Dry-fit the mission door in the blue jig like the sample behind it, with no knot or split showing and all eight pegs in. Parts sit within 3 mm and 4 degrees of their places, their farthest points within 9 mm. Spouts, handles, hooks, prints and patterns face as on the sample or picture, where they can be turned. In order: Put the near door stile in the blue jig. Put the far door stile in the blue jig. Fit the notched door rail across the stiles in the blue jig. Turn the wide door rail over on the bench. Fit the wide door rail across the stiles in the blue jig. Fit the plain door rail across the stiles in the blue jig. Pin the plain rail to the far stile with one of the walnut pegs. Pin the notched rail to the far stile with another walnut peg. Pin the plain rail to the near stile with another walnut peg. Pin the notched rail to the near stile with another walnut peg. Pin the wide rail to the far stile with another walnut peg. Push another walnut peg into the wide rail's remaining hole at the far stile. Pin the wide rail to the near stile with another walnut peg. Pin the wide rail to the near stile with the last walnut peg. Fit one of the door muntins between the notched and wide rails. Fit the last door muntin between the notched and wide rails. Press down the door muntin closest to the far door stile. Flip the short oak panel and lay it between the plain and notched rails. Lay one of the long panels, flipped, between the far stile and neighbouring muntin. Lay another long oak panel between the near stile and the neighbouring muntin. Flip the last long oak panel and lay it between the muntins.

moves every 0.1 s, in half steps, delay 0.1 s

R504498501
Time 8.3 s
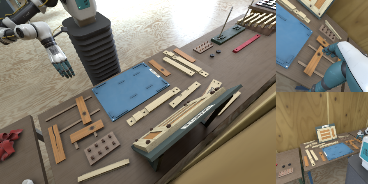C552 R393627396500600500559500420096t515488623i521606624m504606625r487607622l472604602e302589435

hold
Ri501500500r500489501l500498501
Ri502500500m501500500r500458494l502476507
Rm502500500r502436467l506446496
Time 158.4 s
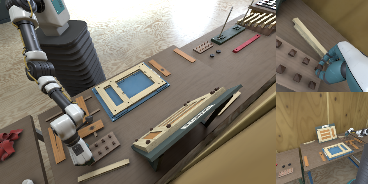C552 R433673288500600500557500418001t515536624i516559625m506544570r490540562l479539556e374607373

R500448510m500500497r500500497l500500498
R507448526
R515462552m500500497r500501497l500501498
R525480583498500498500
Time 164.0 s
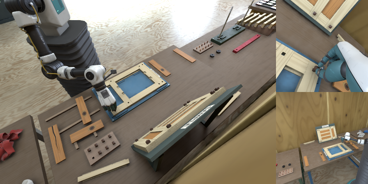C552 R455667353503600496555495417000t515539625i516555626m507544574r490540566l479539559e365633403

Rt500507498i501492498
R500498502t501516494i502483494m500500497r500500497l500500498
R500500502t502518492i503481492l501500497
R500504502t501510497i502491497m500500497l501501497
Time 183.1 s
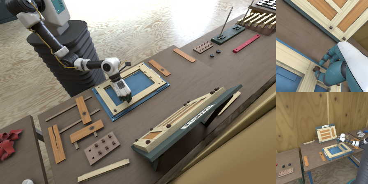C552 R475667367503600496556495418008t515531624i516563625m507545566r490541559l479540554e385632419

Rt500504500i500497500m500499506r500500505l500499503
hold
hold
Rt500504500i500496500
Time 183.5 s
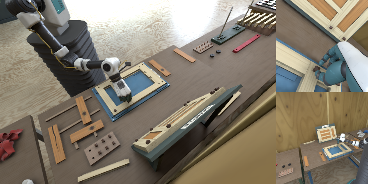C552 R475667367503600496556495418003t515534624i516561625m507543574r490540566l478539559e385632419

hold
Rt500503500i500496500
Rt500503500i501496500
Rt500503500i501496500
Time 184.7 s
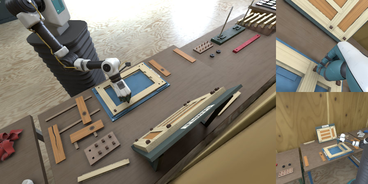C552 R475667367503600496556495418000t515542624i517551625m507543572r490540564l479539557e385632419

R496518501t502514495i503486495m500500497r500500497l500500498
R495524503t501508498i500491497m500500497l500500498
R495528505t500506498i497493497m500501499r500501499l500500499
R495532505t501506498r500501500
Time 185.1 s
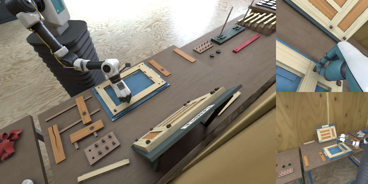C552 R474669367504600495556494418000t515543624i520551626m507543568r490540561l479540555e384632418

R493534505m500500502r500501501l500500501
R491536504
R490538506t502507498r500500501
R490540506l500500501
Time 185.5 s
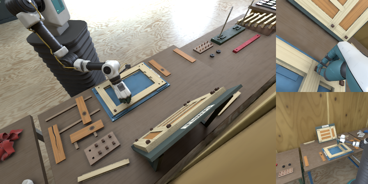C552 R475671367505600495556493418000t514542624i516552625m507544569r490541561l479540555e384633419

R489542506
hold
hold
R493506503501500504500t501505499i501494498
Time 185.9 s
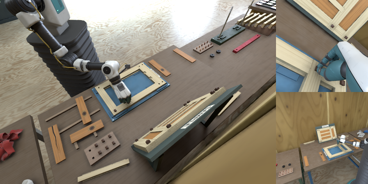C552 R475671367506600494556492418000t514542624i516553626m507543570r490541562l478540556e384633419

R496472499500500502500t500502499i500498499
R492462482500500500500t500499500i500501500
R482464459t500489500i498511500m500500502r500500502l500500501
R466480431t501487500i499512500m500500503l500500502
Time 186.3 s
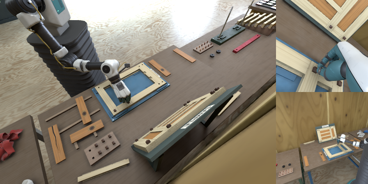C552 R474668365505600494556492418000t514542624i516554626m507543570r490541562l478540556e383633418

R454490408502500502500
R448496390503498503500m500500502r500500502l500500502
R445498384503498503500i500501500m500500502
R444496381r500500502
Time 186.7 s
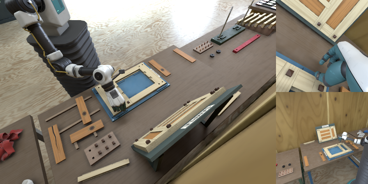C552 R466666349504600496557494418010t515529624i515565626m507543573r490541564l478540558e377630403

R446496382502500502500l501499501
R444496383501500504500r500499501
R445494384502500502500
R445496386502500502500
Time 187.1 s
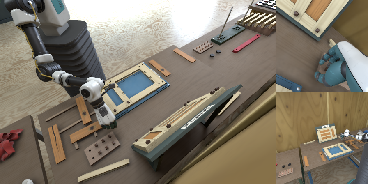C552 R456666324502600498557497418011t515529624i515565626m507543574r490541566l479539559e370622386

R447496386502500502500
R450496399502500502500
R458496419502500502500
R473502447
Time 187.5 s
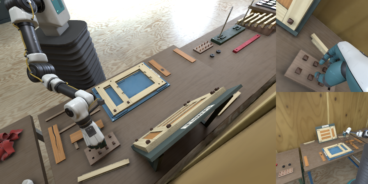C552 R445666302501600499558499418011t515529624i515565626m507543574r491540566l479539560e371612376

R486506472
R493504492
hold
hold
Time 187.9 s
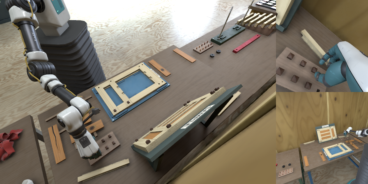C552 R442668294500600500558500418011t515529624i515565626m507543574r491540566l479539560e374609374

R499508504
R499518504
R499524504
R499524504
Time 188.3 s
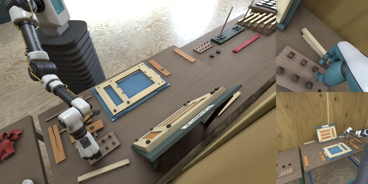C552 R442671294500600500558500418011t515529624i515565626m507543574r491540566l479539560e376609375

R499520504
R497516503
R499506504
hold
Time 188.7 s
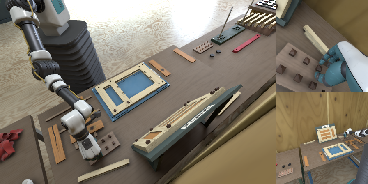C552 R442675294500600500558500418011t515529624i515565626m507543574r491540566l479539560e379609377

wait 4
R495494503
hold
hold
hold
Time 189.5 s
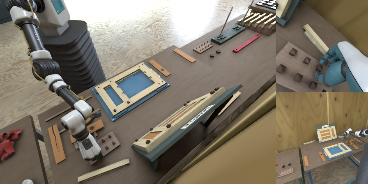C552 R441675294500600500558500418011t515529624i515565626m507543574r491540566l479539560e379609376

Rt500504500i500494500
hold
Rt500504500i500494500
Rt500504500i501494500
Ri501494500
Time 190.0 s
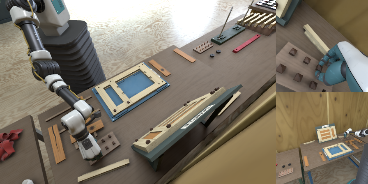C552 R441675294500600500558500418005t515532624i516560626m507543574r491540566l479539560e379609376

Rt500502500i500496499
Rt501506498i501492497m500500498r500501498l500500499
Rt501512496i502488495m500500497r500500497l501500497
R497494503t501513496i502487495
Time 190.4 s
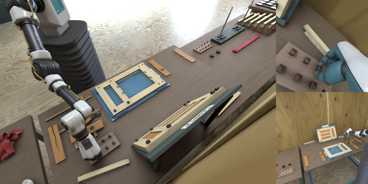C552 R441675294500600500558500418003t515533624i516557626m507543573r491540565l479539559e379609376

R497486503t501514496i502486495m500500497r500500497
R497478503t501513496m500500497r500500497l500500497
R497472503m500500497
R497466503m500500497r499500497
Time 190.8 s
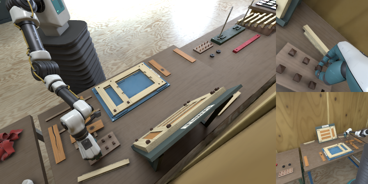C552 R441674294500600500558500418002t515534624i516557626m507544570r491540562l479539556e378609376

R496454507500498500500m500500497r499500497l500501498
R497444516500494500500
R491452541500482500500m500500497r500501498l500501498
R485470568498470500500
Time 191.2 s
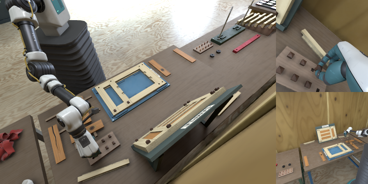C552 R441665295500600499560500420002t515534624i516557626m507544566r490540558l479540553e368609373

R481486596498460498500
R479492616500452498500m500501498r500501499l500501499
R480496629500446498500
R481498635500442498500
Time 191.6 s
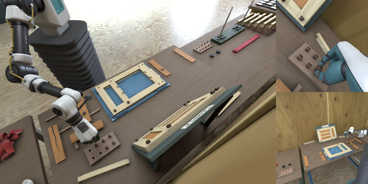C552 R438663311501600498577498436002t515534624i516557626m507544564r490541557l478540552e350607370

R486498638502444498500r500501499l500501499
R492498640502446498500
R496498638502448498500
R497498636500450498500
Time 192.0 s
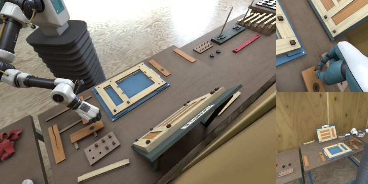C552 R435663338502600498595498469003t515534624i516557626m507545563r490542556l478542551e335595365

R493498638500448498500
R487498634500448498500
R479498635502444498500
R471498631502442498500
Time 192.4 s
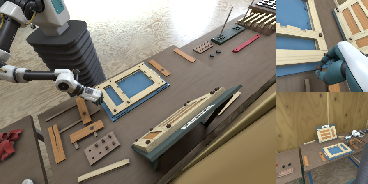C552 R433663364503600499600497503003t515534624i516557626m507545563r490542556l478542551e330593365

R464498627502440498500
R458498620502440498500
R459500604502448498500
R466502579500460498500
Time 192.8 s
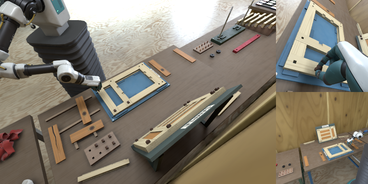C552 R426663389504600501591496541003t515534624i516557626m507545563r490542556l478542551e326593367

R479514549500476498500
R493522521502488500500
R503520505
R503508503
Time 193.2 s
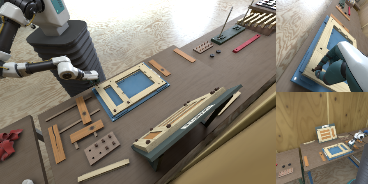C552 R420665400505600503581495558003t515534624i516557626m507545563r490542556l478542551e323600372

hold
hold
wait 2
R506500501
R506502499
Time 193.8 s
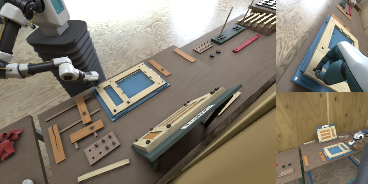C552 R420667400504600503581495558003t515534624i516557626m507545563r490542556l478542551e323602374

hold
R503498503
hold
hold
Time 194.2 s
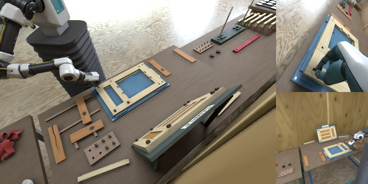C552 R421667400504600503581495558003t515534624i516557626m507545563r490542556l478542551e323603374

R503502503500504500500
R503506503500506500500t502513496r499501500
R503510503500506500500
R503510503498504500500
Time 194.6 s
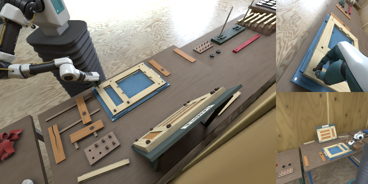C552 R421668400504600503582495557003t515534624i516557626m507545563r490542556l478542551e323605376

R503510503
R502510502
R502510502
R502510502
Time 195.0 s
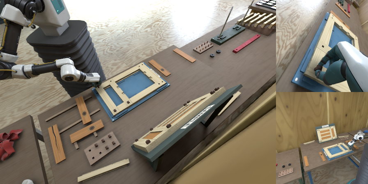C552 R422670400505600503583495555003t515534624i516557626m507545563r489543556l478542551e322609380

hold
R500504502
hold
hold
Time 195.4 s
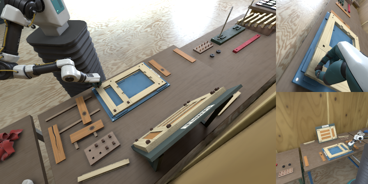C552 R422671400505600502583495555002t515534624i516557626m507545563r489543556l478542551e322610381

R502496502t502510497i502490497
R502490502t501503499i501497499
R500480502t500499500i500501500
R500474502t500497500i499503500
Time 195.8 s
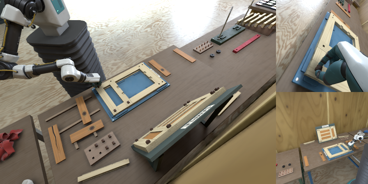C552 R422670400505600502583495555003t515533624i516558626m507545563r489543556l478542551e322610380

R500478502t500496500i499504500
Rt500498500i499505500m500500502r500499501l500499501
Rm500501504r500500503
Rm499500505r500499504l501498505
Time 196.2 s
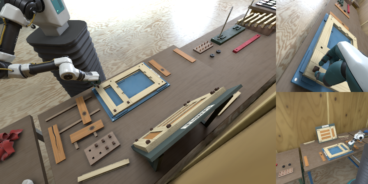C552 R421667400505600502583495555009t515530624i515562626m507545563r490543556l478542551e322605376

Rm500497505r501497504l501499503
Rt500505500i501493499m499498508r500498507l501498507
R502500502r500499506l501499505
Ri501493500
